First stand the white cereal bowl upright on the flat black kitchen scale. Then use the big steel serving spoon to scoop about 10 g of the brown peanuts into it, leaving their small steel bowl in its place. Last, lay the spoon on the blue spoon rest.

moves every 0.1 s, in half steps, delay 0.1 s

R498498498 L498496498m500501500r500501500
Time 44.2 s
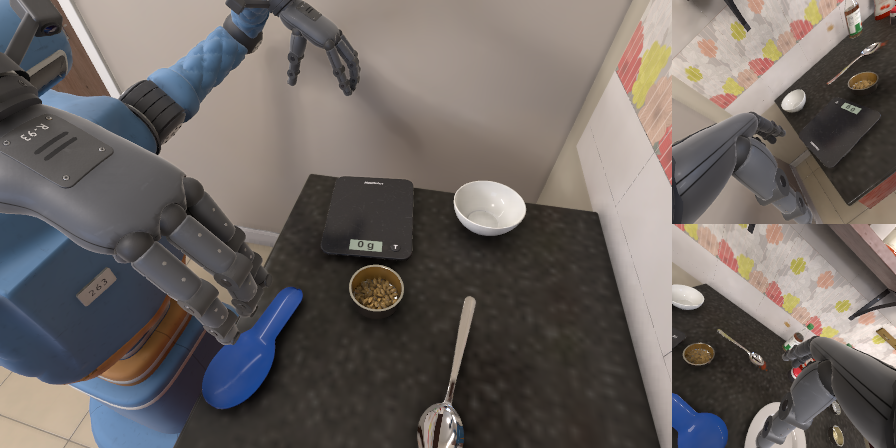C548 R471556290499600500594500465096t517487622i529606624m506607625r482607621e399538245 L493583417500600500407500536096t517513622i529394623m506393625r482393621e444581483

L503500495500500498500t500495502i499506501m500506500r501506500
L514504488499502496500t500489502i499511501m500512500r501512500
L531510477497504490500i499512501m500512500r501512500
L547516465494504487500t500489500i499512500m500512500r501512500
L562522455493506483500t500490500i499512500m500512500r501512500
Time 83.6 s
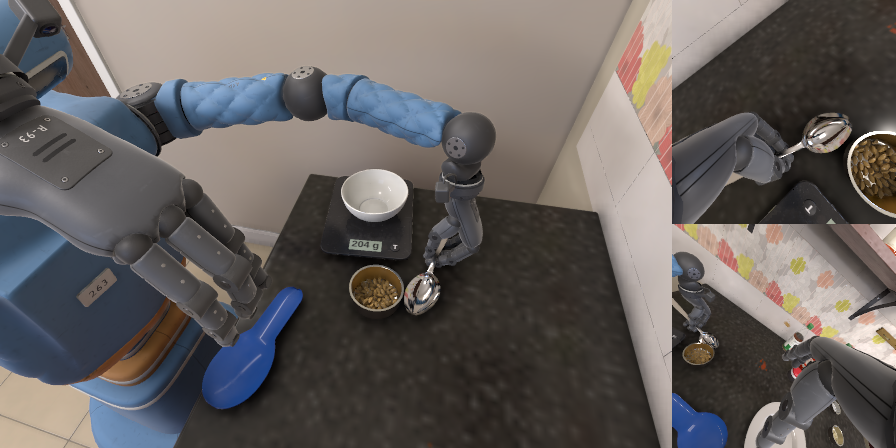C548 R471556290499600500594500465096t517487622i529606624m506607625r482607621e399538245 L539632348444583507424445535000t516452621i524445624m506447624r487451620e487581404

Lt501519503i501491501m500490501r499486501
Li501491501m500491501r499491500
Lr499494500
Li500499500
Lm500498500r500498500
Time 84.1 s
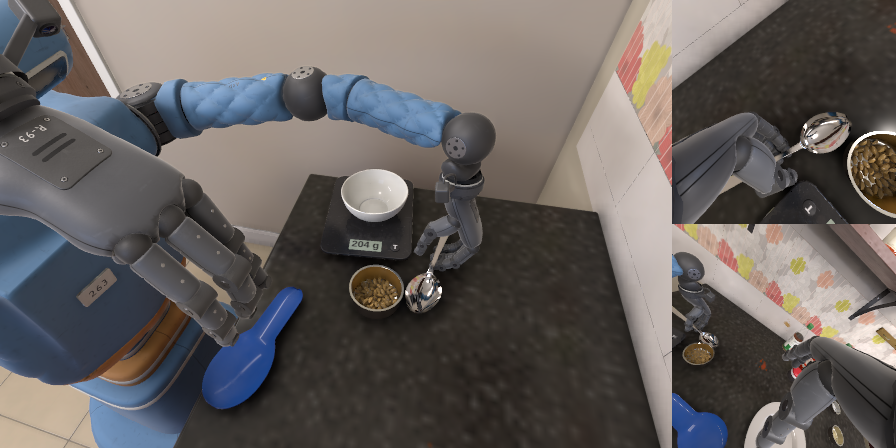C548 R471556290499600500594500465096t517487622i529606624m506607625r482607621e399538245 L539632348444583507424445535018t517470624i525435625m506437624r486435621e487581404

hold
hold
L496498501499500494500m500498501
L494498503498498486500r500501500
L492496503495494479500m500497501
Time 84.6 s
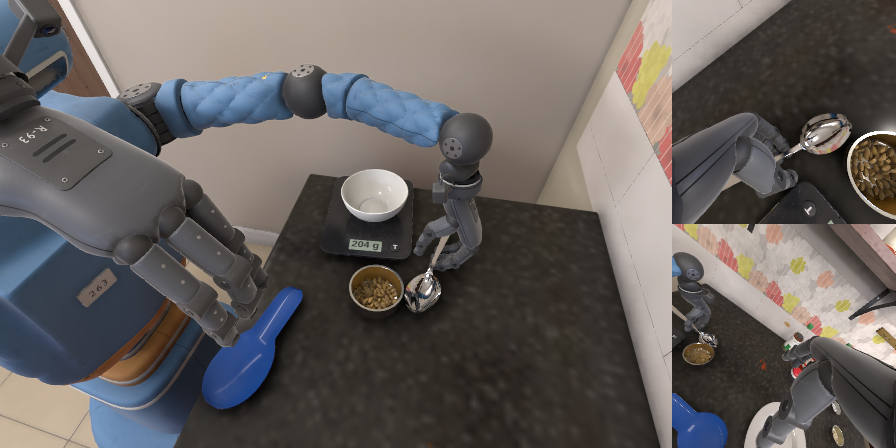C548 R471556290499600500594501465096t517487622i529606624m506607625r482607621e399538245 L539632348447584507422448535019t517471624i525436625m506436624r486434621e487581405

L492496503494494475500
L492498503494494473500m500499500r500501499
L492498501494492471500m500501500
L490498501494494473500
L492496501495496477500
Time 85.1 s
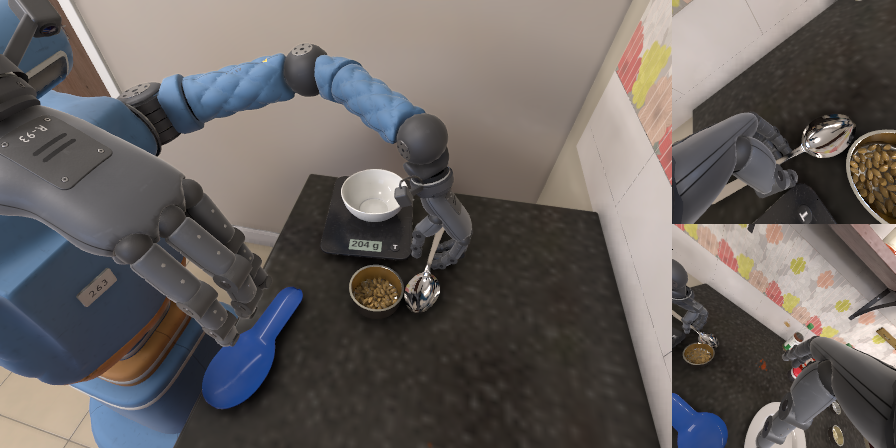C548 R471556290499600500594501465096t517487622i529606624m506607625r482607621e399538245 L538632348470595500409472531019t517471624i525436625m506434625r486435620e487578421

L494498501498496484500
Lr500500501
hold
hold
hold
hold
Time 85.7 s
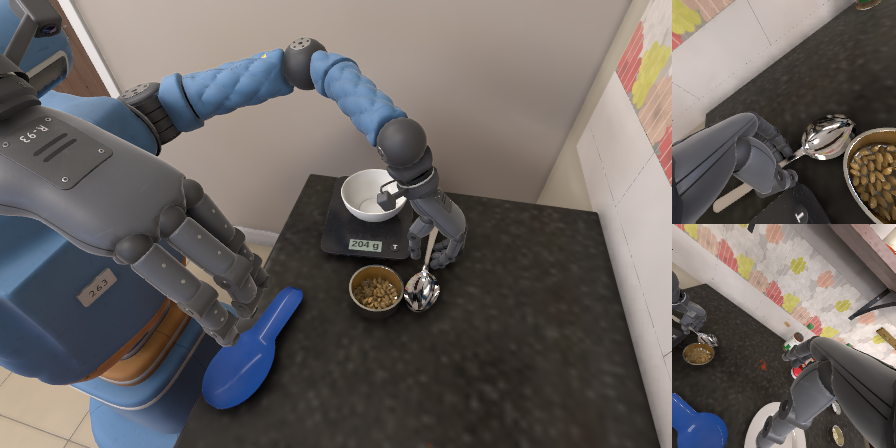C548 R471556290499600500594500465096t517487622i529606624m506607625r482607621e399538245 L538632348479598498407481530019t517471624i525436625m506435625r486435621e486577426

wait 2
L500496500501502508500t500497499i500502499m500501499r500502500
L502496500503504518500t500493498i500504499m500503499
L502496502505506523500t501488497i499506498m500504499
L502496502506508527500t501485496i499508498m500504499
L502494502506508529500t500503501i500498501m500499500
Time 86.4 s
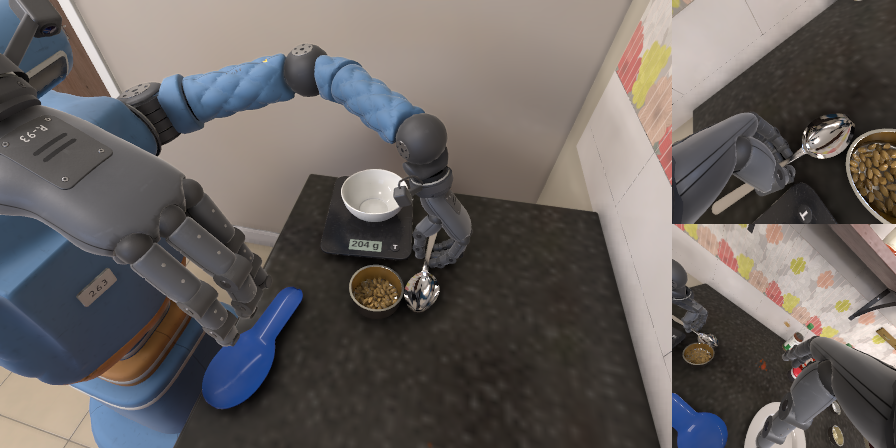C548 R471556290499600500594500465096t517487622i529606624m506607625r482607621e399538245 L538632348465594501412467532006t517462622i525441623m506438624r486437621e487578421

L502496502506506527500t499509503m500499501
L502496502503506524500t499511503i500496502
L500498502503506520500t500505501i500498500
L498498502504502512500t500501500
L496496501
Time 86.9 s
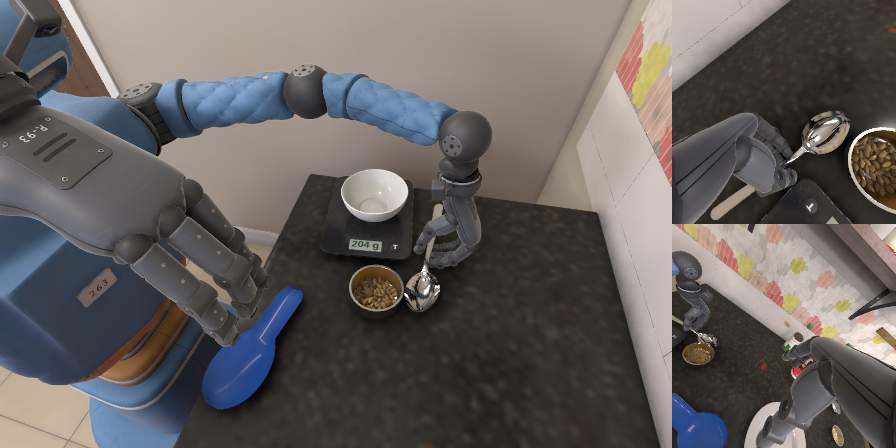C548 R471556290499600500594500465096t517487622i529606624m506607625r482607621e399538245 L538632349444583508424446536016t517470624i525437625m506438625r486437621e487581406

hold
hold
Lt500497500i500501500m500503500r500504500
Lt500494500i500504500m500505500r501506500
Lm500505500r501506500
Lt500495500i500504500m500505500r501506499
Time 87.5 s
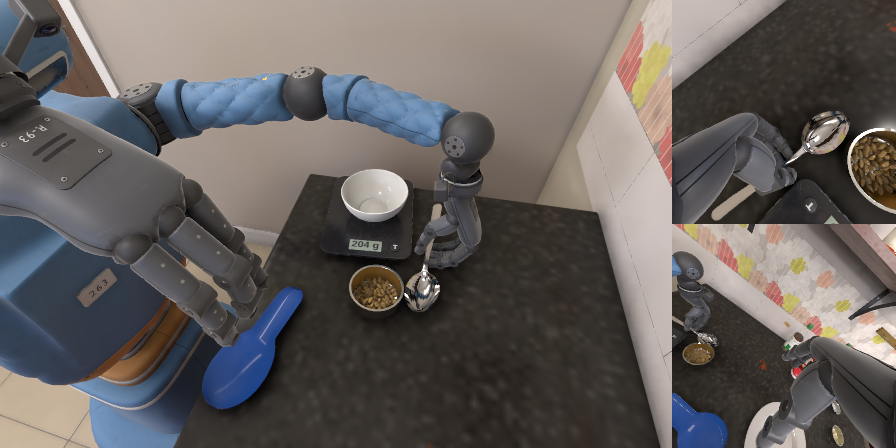C548 R471556290499600500594500465096t517487622i529606624m506607625r482607621e399538245 L538631349444582508424445535011t517467624i525438624m506440625r486440621e487581405

Lt500495500i500504500m500505500r501506499
Lt500495500i500504501m500506500
Lt500500499i500504500m500501499
Lt500500499i499506500r500499500
Lt501489497i500505498m500505498r500501500
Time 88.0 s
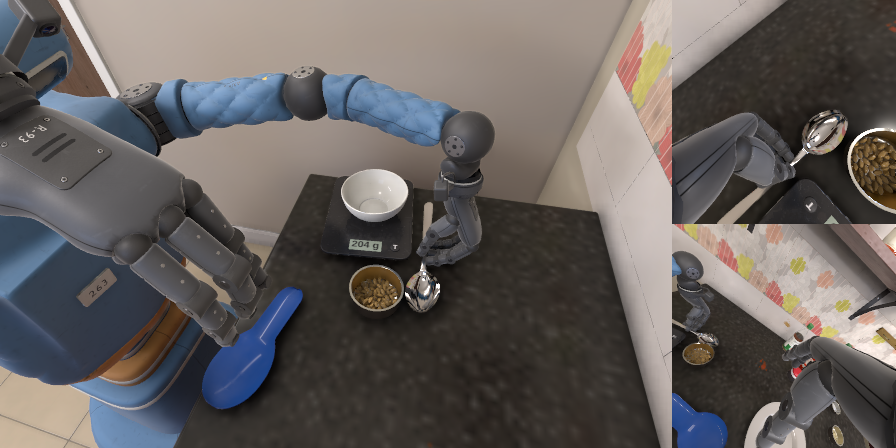C548 R471556290499600500594500465096t517487622i529606624m506607625r482607621e399538245 L538631349444583508424445535002t517463624i524444625m506445626r487448621e487581405

Lt503473490i499512495m500509497r500502499
Lt506462481i499518490m500512495r500504498
Lt506465481i499519490m500512494r500504498
Lt505474486i499514493m500509496r500502499
Lt504479489i499511494m500507496r500500501
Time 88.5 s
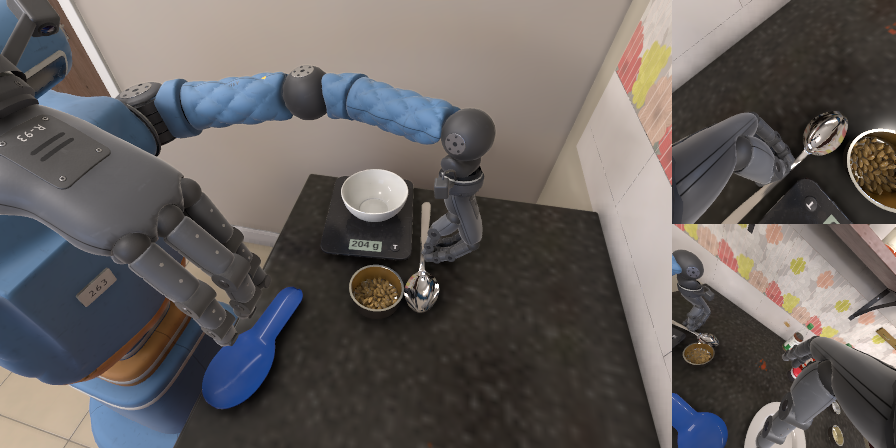C548 R471556290499600500594500465096t517487622i529606624m506607625r482607621e399538245 L538630349444583508424445535000t516454622i524449623m506449624r487451619e487581405

Lt504484492i499509496m500506497r500498501
Lt503488495i499507497m500504498
Lt503493498i500504499m500503499r500499501
Lt502498499i500501499m500501499r500498501
Lt502499499
Li500502499r500499500
Lt502498500
hold
L494500501
L494490501
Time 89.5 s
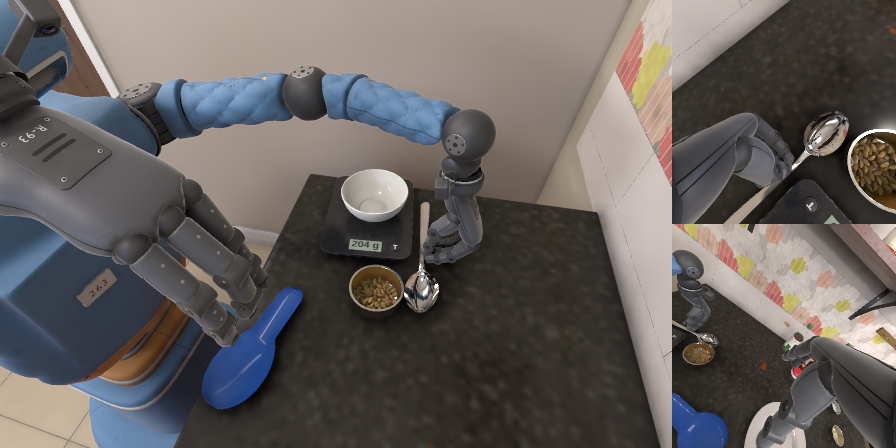C548 R471556290499600500594500465096t517487622i529606624m506607625r482607621e399538245 L539631349444583508424445535000t516456622i524446624m506448624r487448620e487581404

L494474501
L496464503t501500500i500501500m500501500
L496464503e494484485
L496478501e496488484
hold
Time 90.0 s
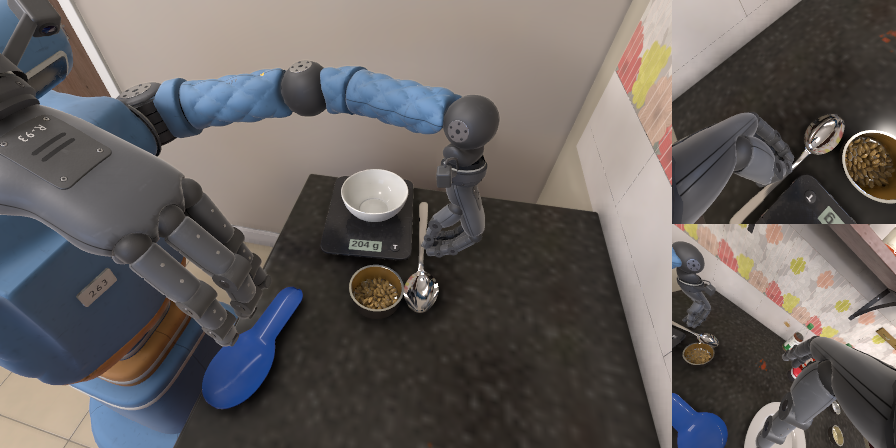C548 R471556290499600500594500465096t517487622i529606624m506607625r482607621e399538245 L538625349444583508424445535000t516456622i524446624m506448624r487448620e487578404

hold
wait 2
Li500501500
hold
L494498503
hold
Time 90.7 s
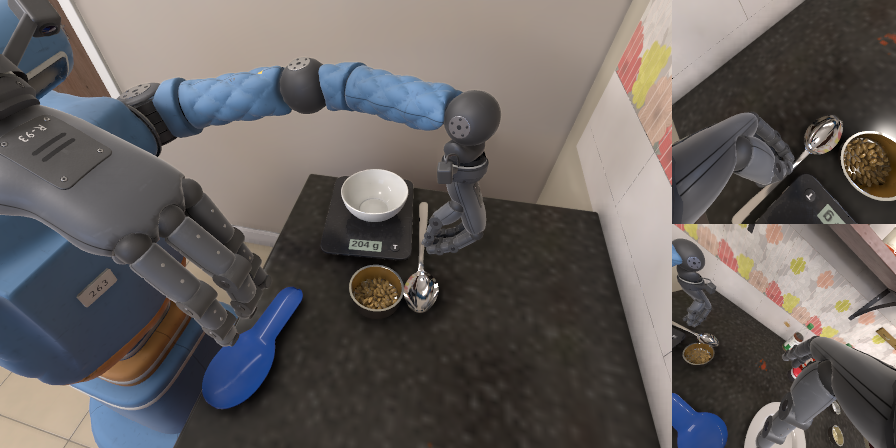C548 R471556290499600500594500465096t517487622i529606624m506607625r482607621e399538245 L538624349444583508424445535000t517456623i524445625m506448624r487448620e487577404

hold
hold
L496500503497494494500t501500500m500500499r500498500
L492500503496488488500t500505501i500497500m500496500r500495501
L491500505496486484500t500510501i501493500m500491500r499491501
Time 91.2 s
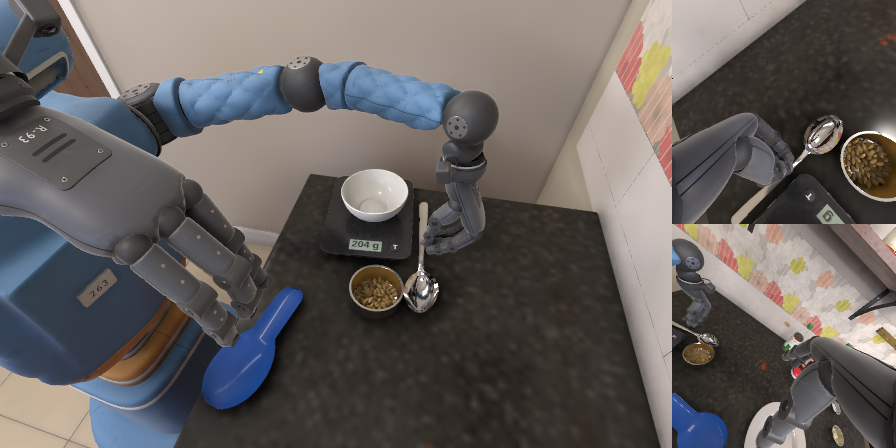C548 R471556290499600500594500465096t517487622i529606624m506607625r482607621e399538245 L538624349445584506422447534000t517457623i524445625m506448624r487448620e487577406

L491502505495484482500t500511501i501493500m500490501r499491500
L492506503496486486500t500508500
L494510503497490492500m500497500
L494516501498494500500i500499500
L494522501501500506500
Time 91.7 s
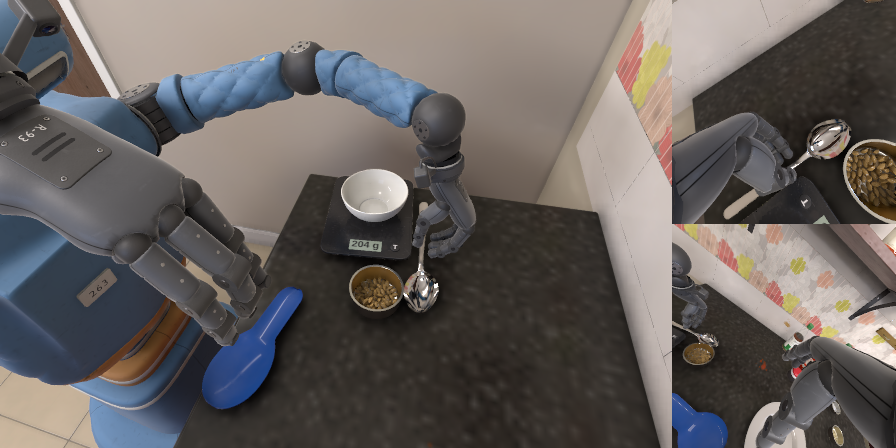C548 R471556290499600500594500465096t517487622i529606624m506607625r482607621e399538245 L537626349456590497413458525014t517468623i525438625m506438625r486437621e486576418

L496522501501502510500
L494518501502502512500
L492510501504502516500
L490502501504502516500
L492498501501502510500
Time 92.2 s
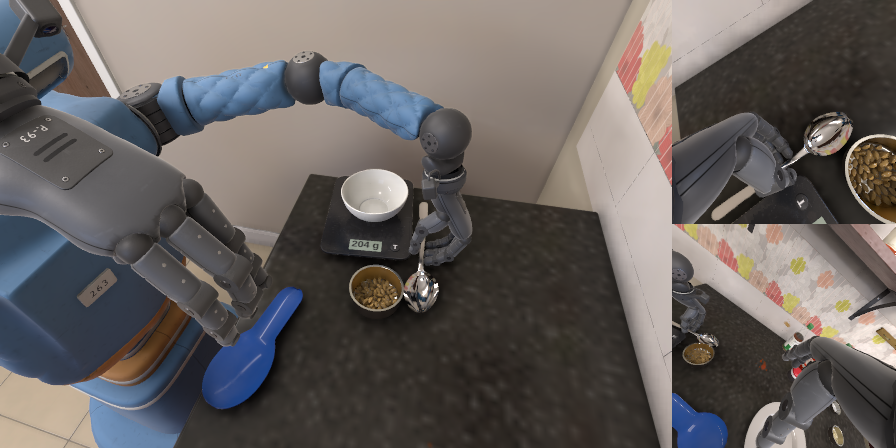C548 R471556290499600500594500465096t517487622i529606624m506607625r482607621e399538245 L536632350447585499418449525014t517469623i525438625m506438624r486437621e487579414

hold
hold
L494498501t500498500i500503500m500502500r500502500
Lt500496500i500505500m500504500r500504500
L494498503i500505500m500504500r500504500
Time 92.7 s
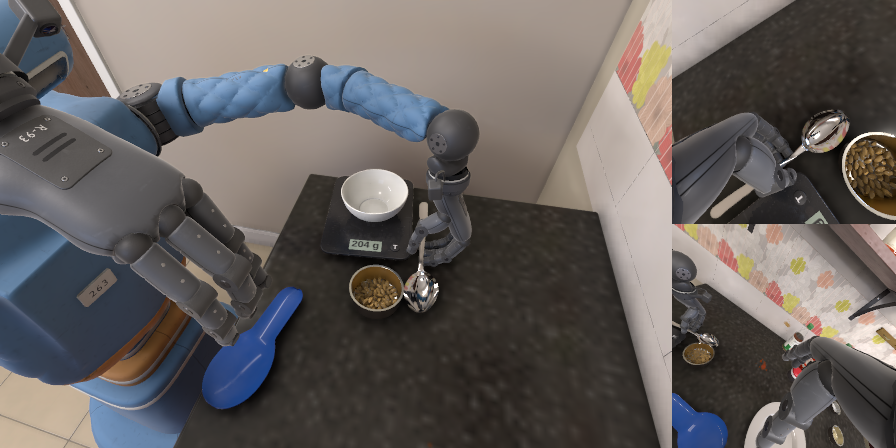C548 R471556290499600500594500465096t517487622i529606624m506607625r482607621e399538245 L535632350444583500420445525014t517468623i525438625m506438624r486437621e487580413

Lt500496500i499506500m500504500r500505500
Lt500501500i499506500m500504500r500505500
Li499506499m500504500r500505500
L498498500i500501499m500505500r500505500
Lt500499500i500503499m500499500r500505500
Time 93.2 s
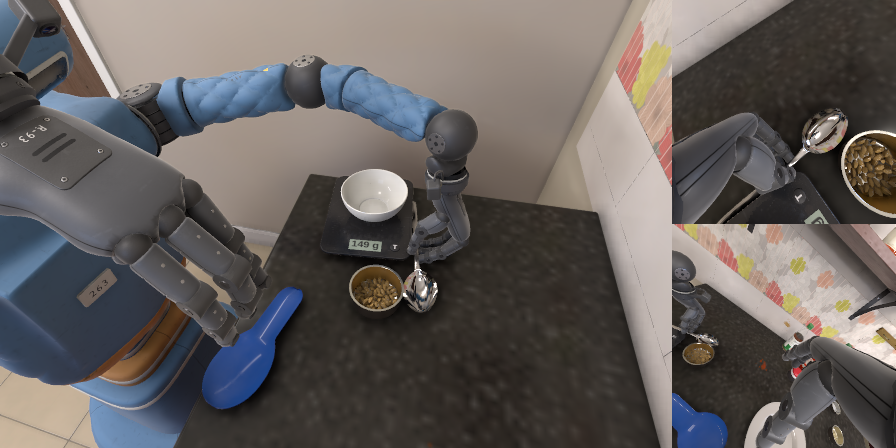C548 R471556290499600500594500465096t517487622i529606624m506607625r482607621e399538245 L535632350444583500420445525004t517466623i524446625m506445624r487445621e487580413

Lt502484495i499510496m500502498r500505500
Lt504470487i499518492m500506496
Lt505463480i498522489m500510495r500506497
L496498501t505467482i498523488r501508496
L494490501t505472485i498520490r500505498
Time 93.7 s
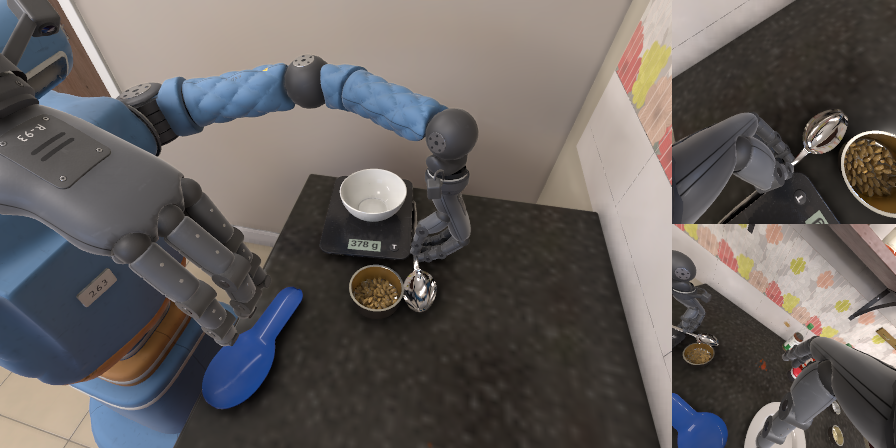C548 R471556290499600500594500465096t517487622i529606624m506607625r482607621e399538245 L535631350444583500420446525000t517457620i524449624m506449622r487451621e487580413

L494478501t505479490i499516492m500505498r500501500
L496464501t504483492i499516493m500505498r500499501
L496462501i499516493r500497501
L496478503t505481491i499517492m500507497
Lt505480490r500498500
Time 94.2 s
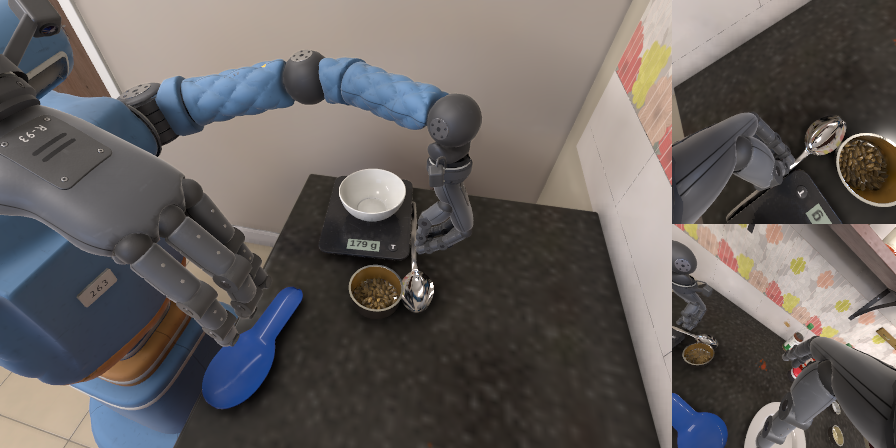C548 R471556290499600500594500465096t517487622i529606624m506607625r482607621e399538245 L535625350444583500420445525000t515454620i524450624m506449623r488455619e487577413

Lt505479489i499518491
L498496500t506478489m500508497
Lt505482491i499515492m500506497
Lt503490495i499510495m500503498r500498501
Lt502495497i499507497m500501499
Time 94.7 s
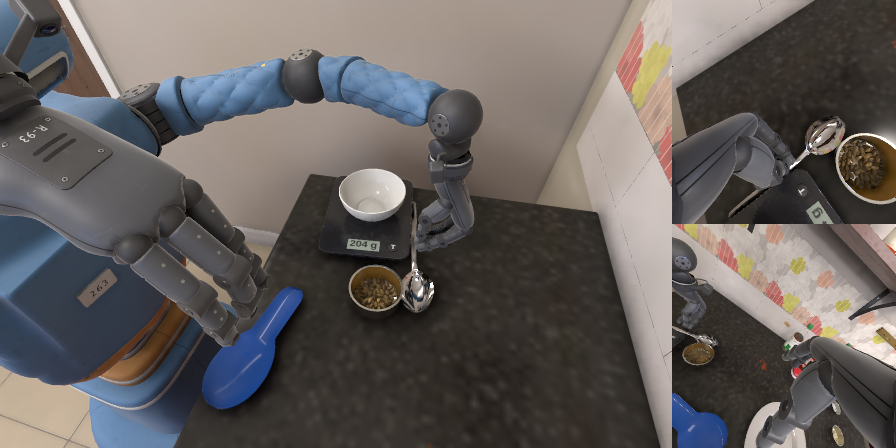C548 R471556290499600500594500465096t517487622i529606624m506607625r482607621e399538245 L535624350443583500420445525000t515454620i524449624m506449623r487453619e487577412

L495498497499498492500t501500499i500503499m500498501r500495501
L493500491499496482500t500510501i501492501m500490502r499491501
L490500487498494472500t500519502i501485501m500489501r499487501
L490502483497494468500t500519502i502483502m500486501r499491500
L489502481497494466500t500512502i501489501r499490500
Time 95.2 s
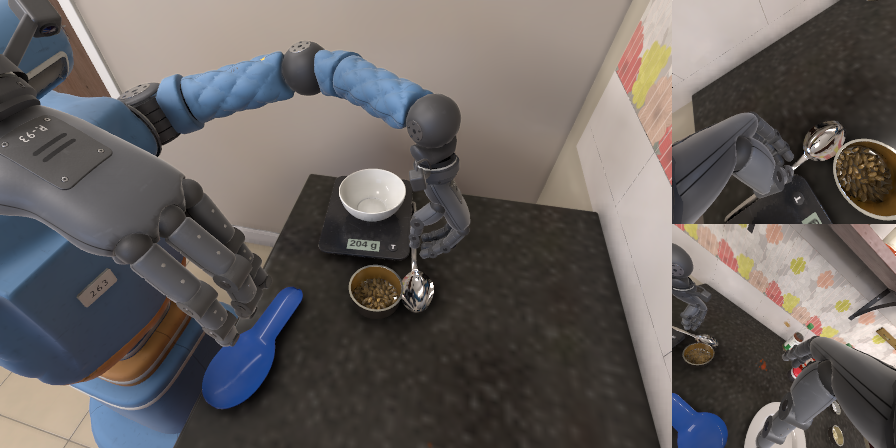C548 R471556290499600500594500465096t517487622i529606624m506607625r482607621e399538245 L534625347458591498412459523012t515468621i525439625m506439625r486441621e486575418

L489504481497492466500m500495500
L492510485498494472500t501500501i500499499
L492518489499496478500i500500499e500498500
L495524495498498488500
L498526498i500501500
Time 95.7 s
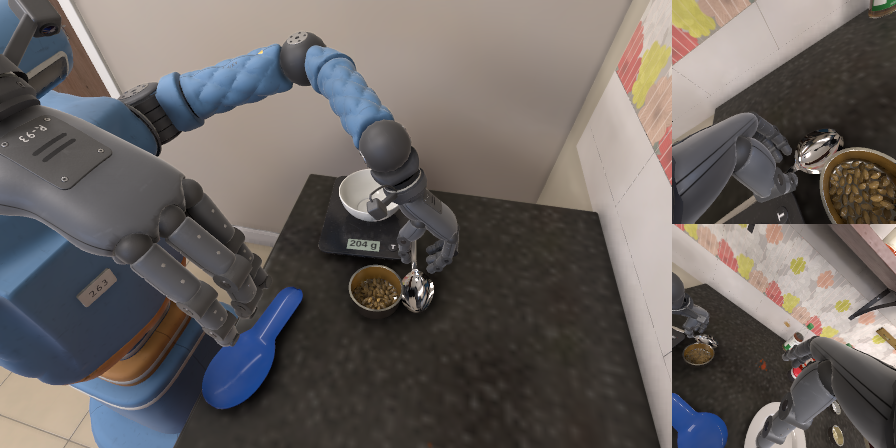C548 R471556290499600500594501465096t517487622i529606624m506607625r482607621e399538245 L533629343483598494403484518026t516475623i525432625m506432625r486433621e485573423

L506520499
L514506498500502500500t501499501m500501500
L518498501
L519498503500504500500
L514498512500506500500i500500499
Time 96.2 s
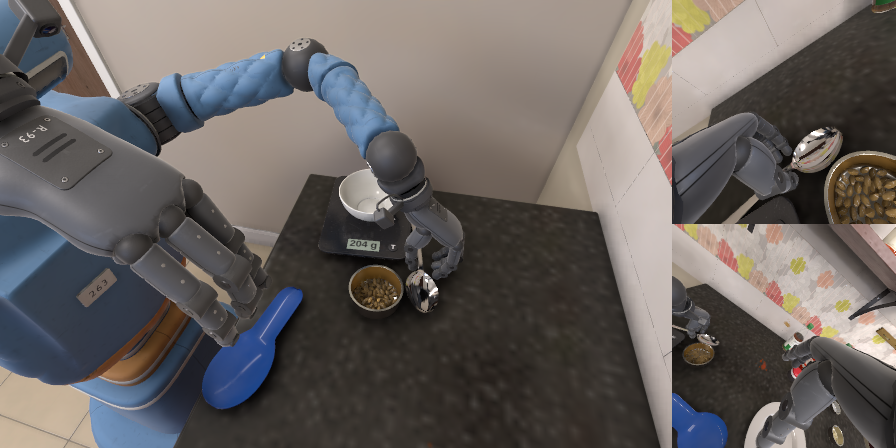C548 R471556290499600500594500465096t517487622i529606624m506607625r482607621e399538245 L537633343483598494403484519024t517474624i525433625m506434624r486433621e486576422

L509498521500506500500m500499500
L508498525500506498500
L508498525500508498500
L510498517500510500500m500499500
L517498508500510500500
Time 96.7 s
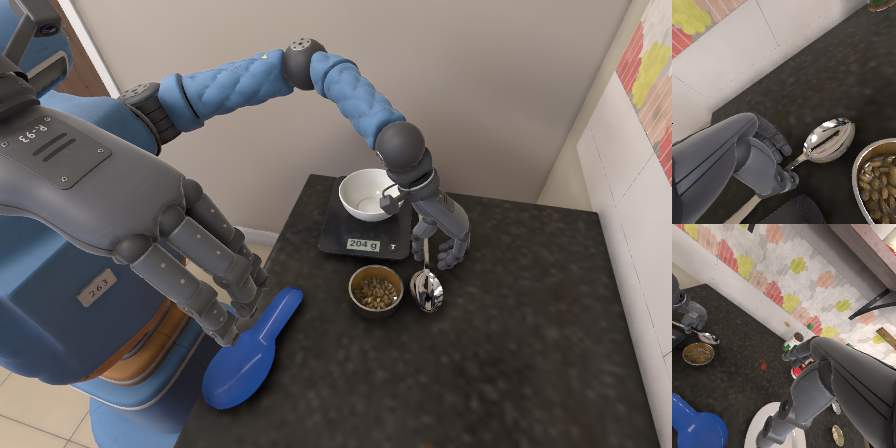C548 R471556290499600500594500465096t517487622i529606624m506607625r482607621e399538245 L540633348483598495405485526024t517474624i525433624m506433624r486433621e486577426

L518496499500510500500
L516496498500508500500m500498501
L510496499
L502498500500502500500m500499500
L498498500
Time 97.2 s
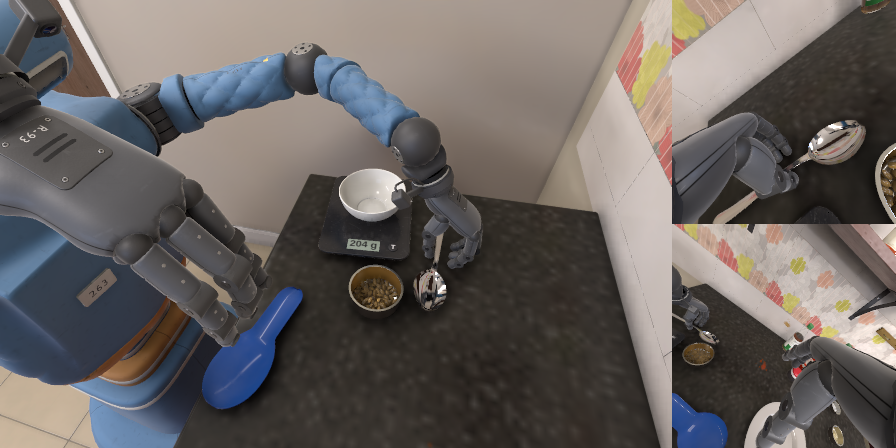C548 R471556290499600500594500465096t517487622i529606624m506607625r482607621e399538245 L545633349483598497407485533025t517474624i525433624m506433625r486433621e486579425

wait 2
Lm500500501
L498496500500500502500t500495499i500503500m500503500r500504500
L498496500501502510500m500504500
L498496500505506518500i500504500m500504500
L498494500505508523500i500499500m500499500
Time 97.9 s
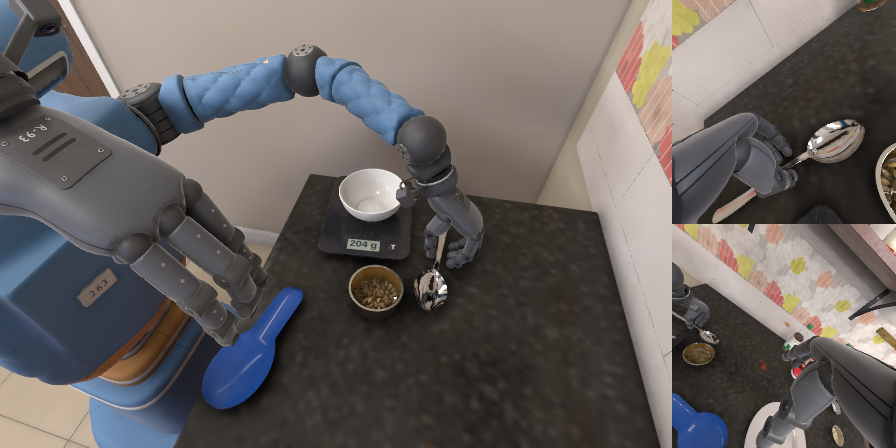C548 R471556290499600500594500465096t517487622i529606624m506607625r482607621e399538245 L545633349477597498408479534018t517470623i525435624m506436624r486436621e487579423

L498492500506508525500t501491498i500504499m500501499
L498494502504506526500t501483495i499508498m500504498
L496494503503506524500t500502501i500502501m500502501
L492496503505506520500t500501500i500499500m500500501r500504500
L488496504506504515500t500497499i500502499m500501500r500501500
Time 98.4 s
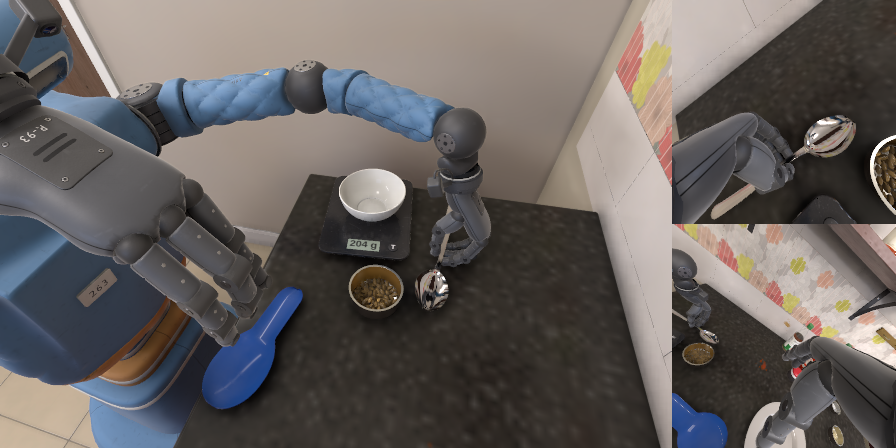C548 R471556290499600500594500465096t517487622i529606624m506607625r482607621e399538245 L544632349455589504419457539009t517463622i525439624m506438624r486437621e488581411

L486498504506502513500t499505501i500499500m500500501r500499500
L484498504506502511500m500500501r500498500
L484498504506502511500i500498501m500499500
L489498506503500510500
hold
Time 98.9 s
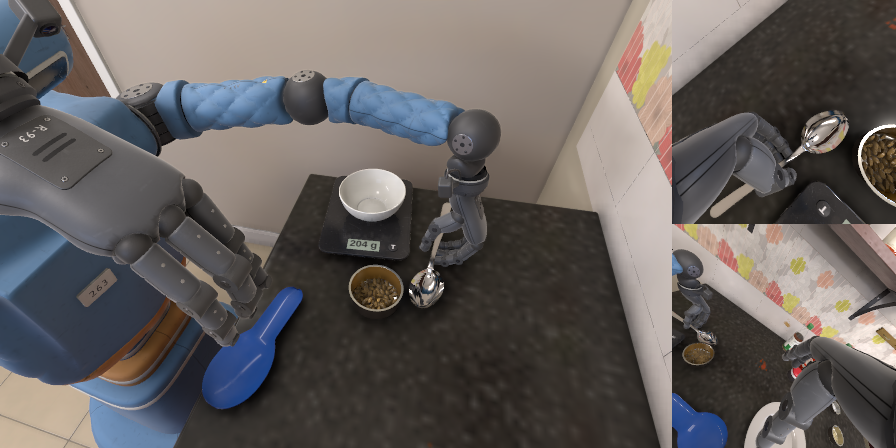C548 R471556290499600500594500465096t517487622i529606624m506607625r482607621e399538245 L541632350444582510426445538014t516469623i525438624m506438625r486437621e487582403

L494498503
hold
hold
Lt501495500i500504500m500504500r500504500
L498500500r500505500
Lt500495500i500505500m500504500r500505500
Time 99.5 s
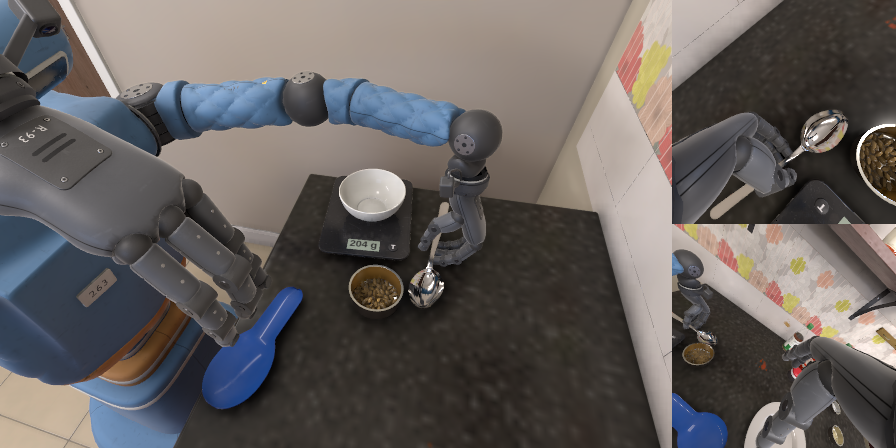C548 R471556290499600500594500465096t517487622i529606624m506607625r482607621e399538245 L540632350443582510426444538013t516468623i525438625m506438624r486438621e487582402

Lt500496500i500505500m500504500r500505500
Lt500496500i500505500m500504500r500505500
Lt500496500i500505500m500504500r500505500
Lt500501500i500500499m500505500r500500499
Lt501493498i500504499m500501500r500502499
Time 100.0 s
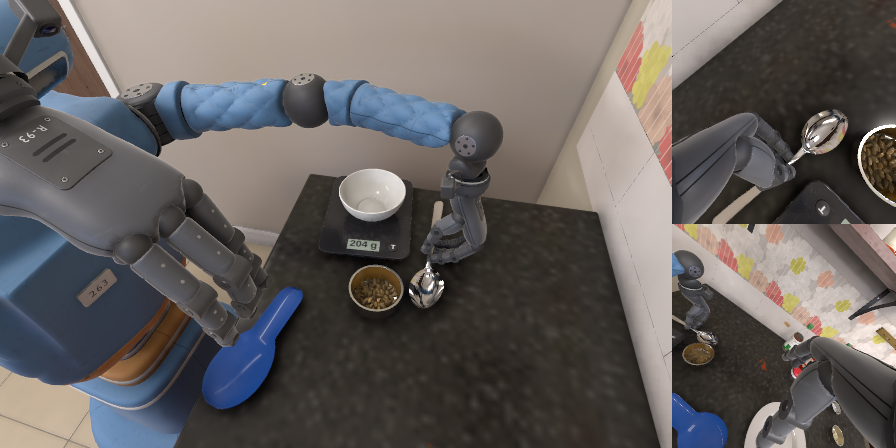C548 R471556290499600500594500465096t517487622i529606624m506607625r482607621e399538245 L541632350443582510426444538002t517464624i524445625m506444625r487445621e487583401

Lt502480493i499510496m500503498r500503499
L496496501t504469486i499517493m500506496r500503499
L496492501t504468484i498519491m500508495r500505498
L496488503i498520491m500509495
L496478503
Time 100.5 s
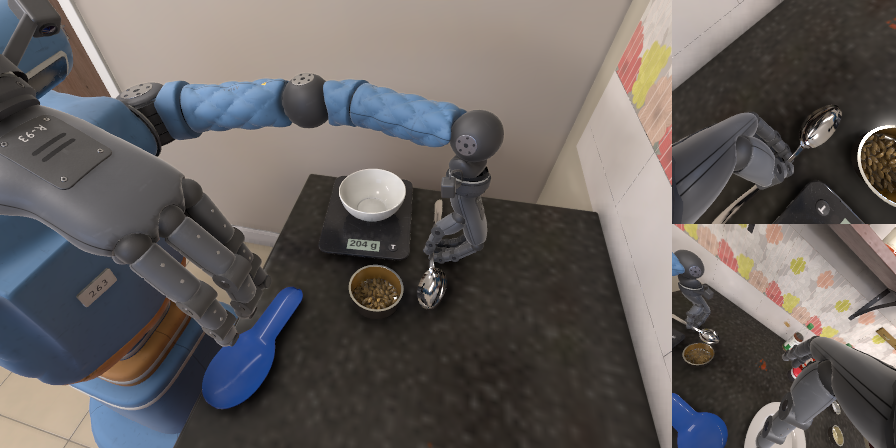C548 R471556290499600500594500465096t517487622i529606624m506607625r482607621e399538245 L541632350443582510426444538000t517459623i524446625m506446624r487446621e487582400

L494472501i498521490
L494468501
L496470503
L494480503
hold
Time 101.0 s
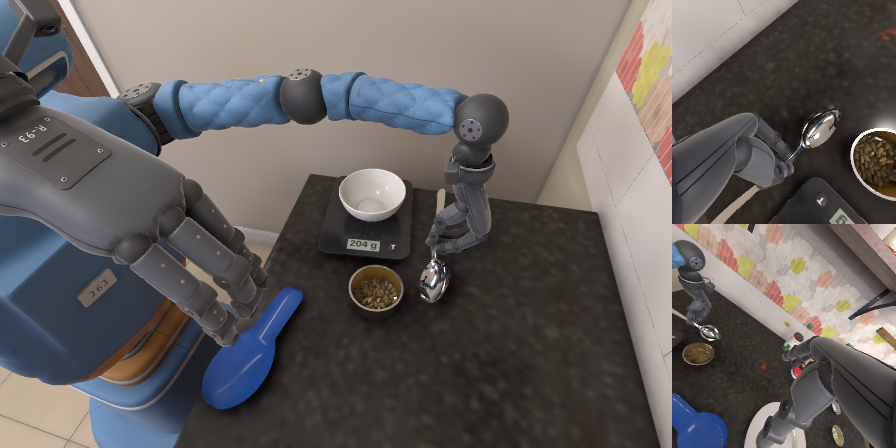C548 R471556290499600500594500465096t517487622i529606624m506607625r482607621e399538245 L541625350443582510426444538000t517459623i524446625m506446624r487447620e486579399

hold
hold
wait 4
L496484501500504498500
L496468499501512496500
L497454492502524488500
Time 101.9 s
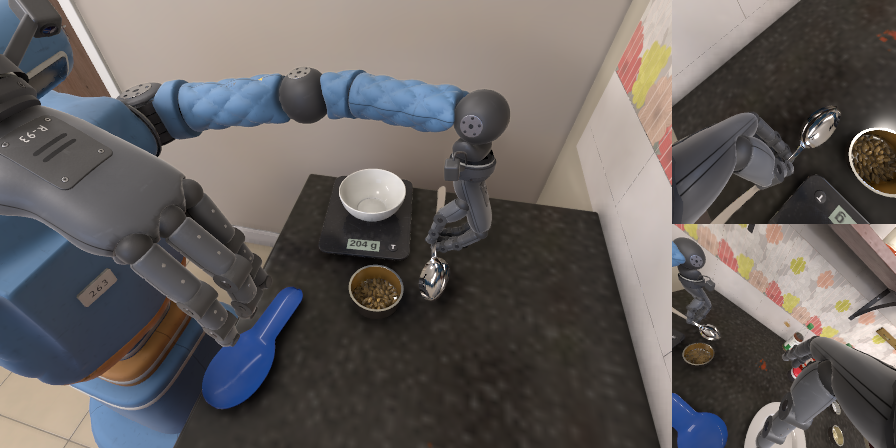C548 R471556290499600500594501465096t517487622i529606624m506607625r482607621e399538245 L541623350444582511426444539000t517459623i524446625m506446624r487447620e486579399

L498448486503534479500t504472486r500504498
L497450482504542473500e491468491
L495456480506542471500e492464501
L491458481508540469500e496472513
L487458478509538466500e495476519
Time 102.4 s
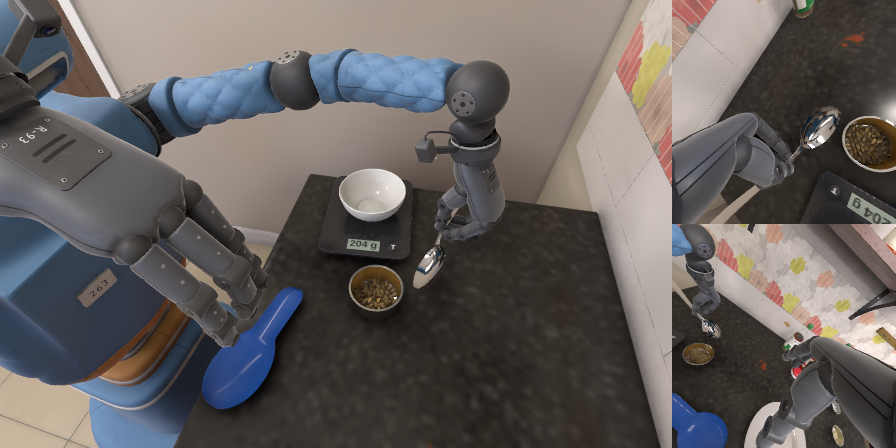C548 R471556290499600500594501465096t517487622i529606624m506607625r482607621e399538245 L542611347468590529433457560000t517459623i524446625m506446624r487447620e484570397

L485460478513536464500e492472517
L480462477515536462500e492470515
L476464475515534462500e492474515
L474464475515532463500e488472512
L472468476517530463500
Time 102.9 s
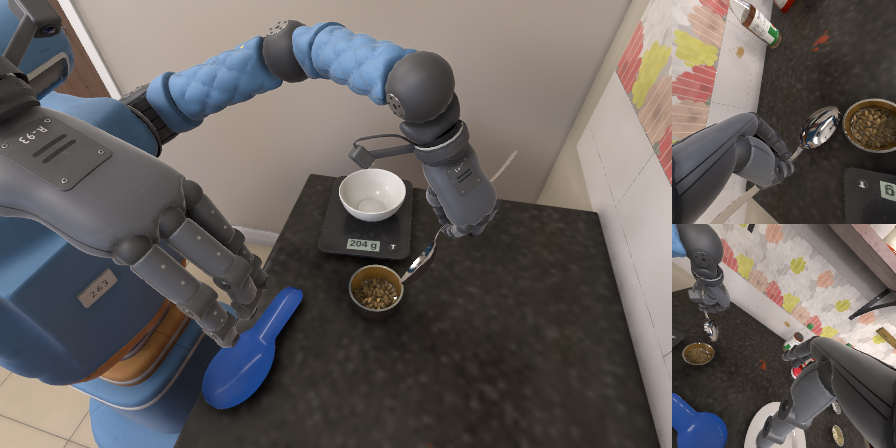C548 R471556290499600500594501465096t517487622i529606624m506607625r482607621e399538245 L540601340514588544445470578000t517459623i524446625m506446624r487447620e482561404

L468470476517530461500
L466474475519530461500
L464474477519530463500
L462478475519532463500
L460480475519532465500
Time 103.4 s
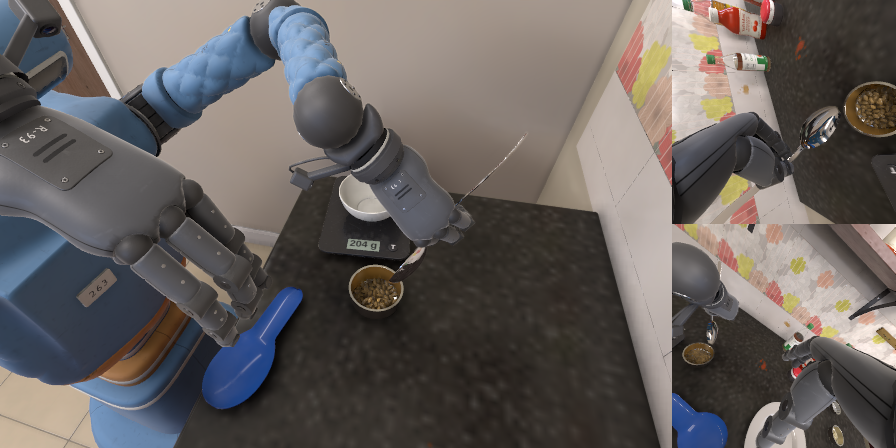C548 R471556290499600500594501465096t517487622i529606624m506607625r482607621e399538245 L533593333557567548459473587000t517459623i524446625m506446624r487447620e478553406

L460486477519534465500
L460490477519536467500e490484501
L459492480520536469500e490484503
L459496480520538471500e495492509
L461500483519542475500e499496518
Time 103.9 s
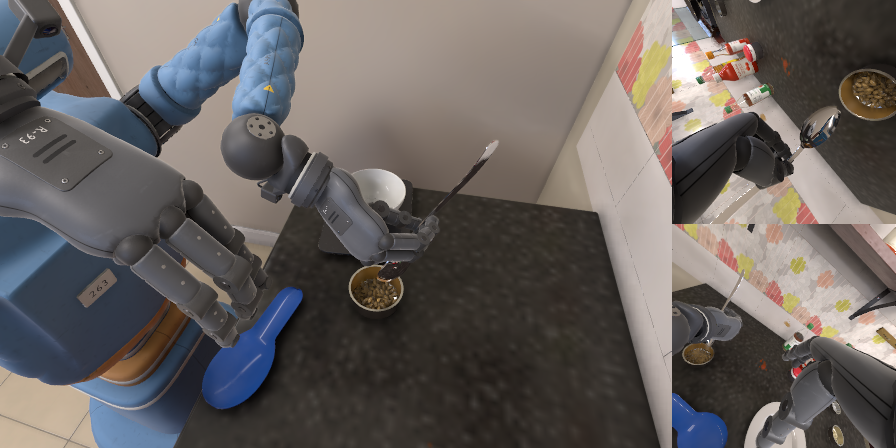C548 R471556290499600500594501465096t517487622i529606624m506607625r482607621e399538245 L524589326589533532480467592000t517459623i524446625m506446624r487447620e475547408

L462504487517544479500
L464504489516546482500
L466510491514548486500
L471516494511550492500
L475522497510546499500
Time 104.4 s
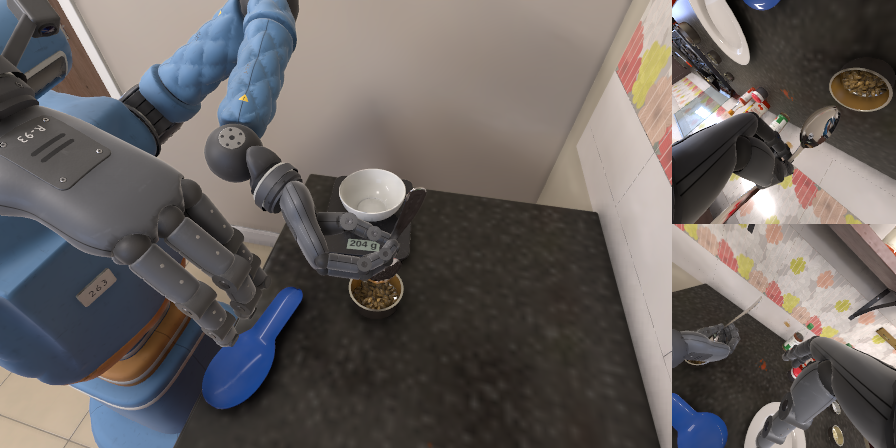C548 R471556290499600500594500465096t517487622i529606624m506607625r482607621e399538245 L514590320599512493511453588000t517459623i524446625m506446624r487447620e475547416

L484524500506532499500
L490524499502520500500e506516515
L494514499e505510503
Le502502500
Lt503473486i498522489m500508496
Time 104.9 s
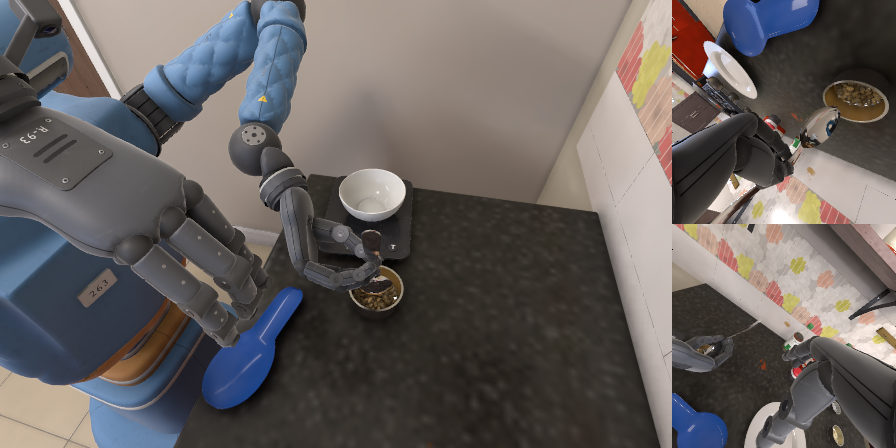C548 R471556290499600500594501465096t517487622i529606624m506607625r482607621e399538245 L510596318594511467534449579000t517459623i524446625m506446624r487447620e477552425

hold
hold
hold
L500498500
L502496500
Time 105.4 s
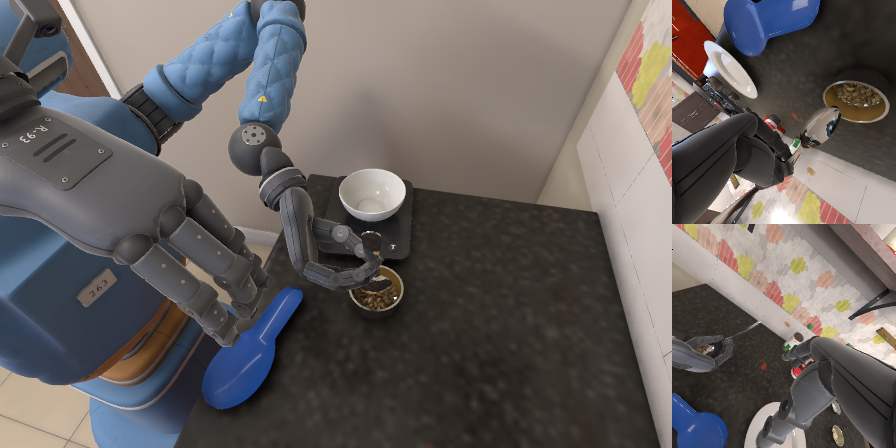C548 R471556290499600500594500465096t517487622i529606624m506607625r482607621e399538245 L510596318594512468534449579000t517459623i524446625m506447624r487447620e477551424

hold
hold
L498498500
hold
L498502502498500500500
L501514508492500501500
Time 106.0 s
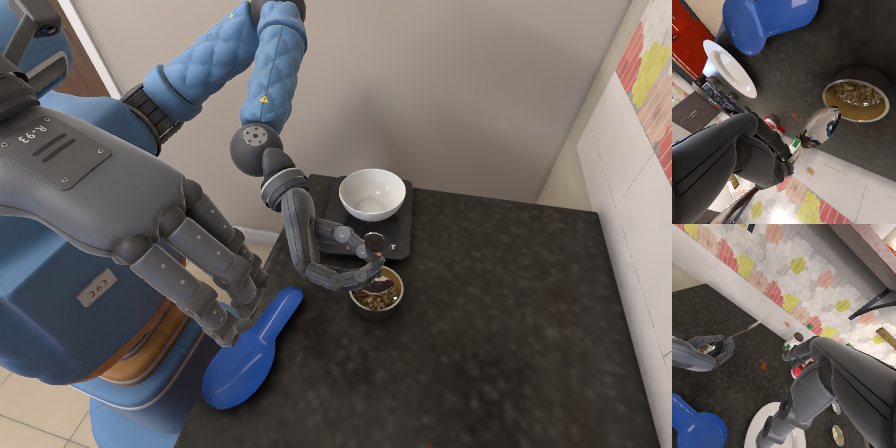C548 R471556290499600500594500465096t517487622i529606624m506607625r482607621e399538245 L511596318594511468534449579000t517459623i524446625m506447624r487447620e477552424

L502524512488498500500
L500528512488500500500
L499526510490500501500
L499524504494500501500
L498524500
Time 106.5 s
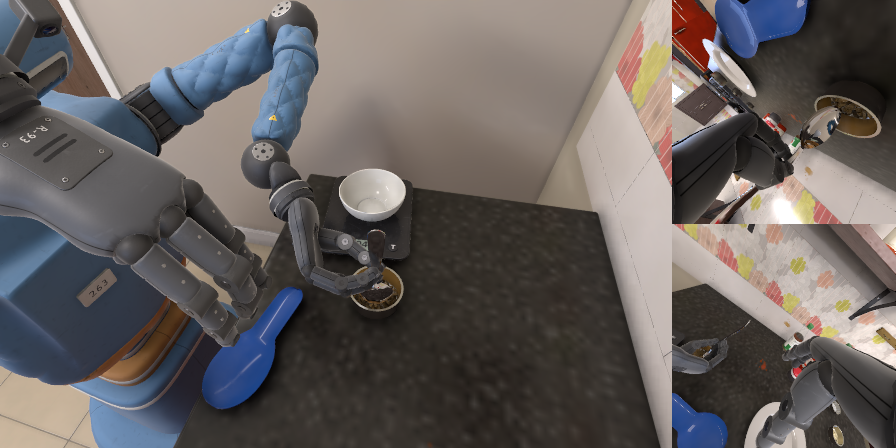C548 R471556290499600500594500465096t517487622i529606624m506607625r482607621e399538245 L511604321594510467534457584000t517459623i524446625m506447624r487447620e481562428

L498524500
L499518504502500500500
L499508508508500499500
L500502512510500499500
L500502512510500499500
